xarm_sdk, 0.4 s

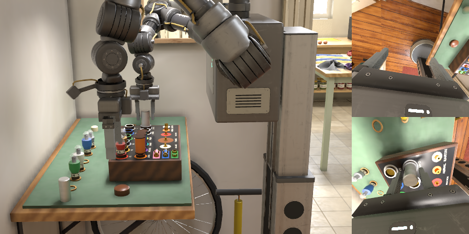R 356 -341 134, 0 1 -100, -100 0 0, 45. L 388 358 274, 0 0 -100, 0 -100 0, 110. Base. Camera 247 1381 644, 0 -96 -29, -100 1 -2
right.set_servo_cartesian([356.3, -341.0, 133.7, -179.9, 0.3, -89.9])
right.set_gripper_position(345)
left.set_servo_cartesian([388.0, 358.1, 273.5, -180.0, 0.0, 0.0])
left.set_gripper_position(850)
base.move(0.0, 0.0, 0.0)

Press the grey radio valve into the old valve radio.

right.set_servo_cartesian([356.9, -341.0, 160.2, -179.8, 0.3, -89.9])
left.set_servo_cartesian([387.8, 358.1, 273.3, -180.0, 0.0, 0.0])
base.move(-0.1, 0.0, 0.0)
